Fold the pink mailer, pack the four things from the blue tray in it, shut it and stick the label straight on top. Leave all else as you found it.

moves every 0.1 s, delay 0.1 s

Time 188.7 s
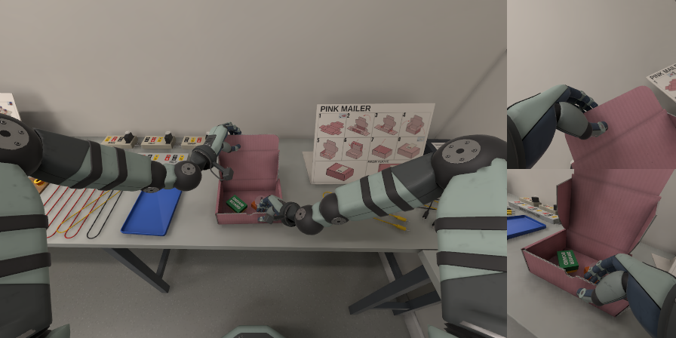C548 R506648335442582499499500600018t513525605i518555605m503556605r490555602e579557299 L488600369556558559501571429026t513480605i517442606m503442605r490440602e422543294 E500547

Rt500505500i500495500m500496500r500495500 Lt500495500i500506500m500505500r500505500
Rt500505500i500495500m500496500r500495500 Li500506500m500505500r500505500
Rt500505500i500494500m500496500r500495500 Lt500495500i500506500m500505500r500505500
Rt500505500i500494500m500495500r500495500 Lt499495500i500507500m500506500r500505500
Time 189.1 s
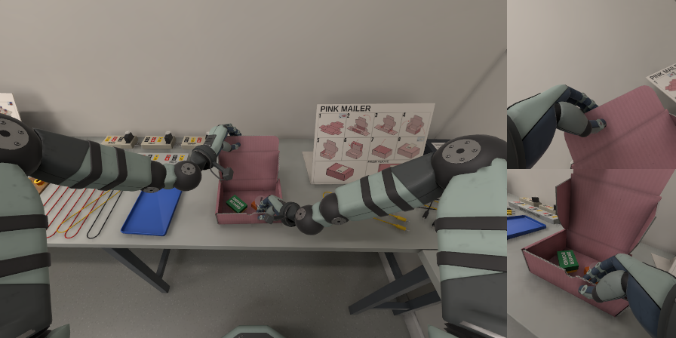C548 R506648335442582499499500600007t513530605i518549606m503551605r490549602e579557299 L488600369556558559501571429014t513475605i517449606m503448605r490447602e422543294 E500547

Rt500505499i500494499m500495500r500495500 Lt499495500i500504500m500506500r500505500
Rt500501499i500499499m500495500r500499500 Lt499500500i500501499m500506500r500505500
Rm500495500 Lt500498499i500503498r500505500
Rt500509497i499494498m500499499r500498499 Lt501485495i499512496m500502498r500507500
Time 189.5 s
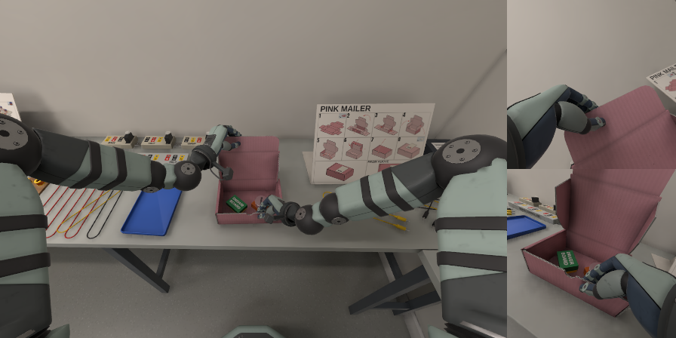C548 R506648336442582499499500600000t513532605i518545606m503546605r489546603e579556299 L488600369556558559501571429008t513473605i518451607m503455606r490453602e422543294 E500547

Rt502522491i499487495m501497497r500497499 Lt502473488i499518493m500505496r500506500
Rt504532484i498481492m501493496r501495498 Lt504466482i498523490m500507495
R500500499t505533481i498480490m501491495r501494498 L500499498501500500500t503469484
R500504499t504532482r501494497 L500500493504500500500m501505497
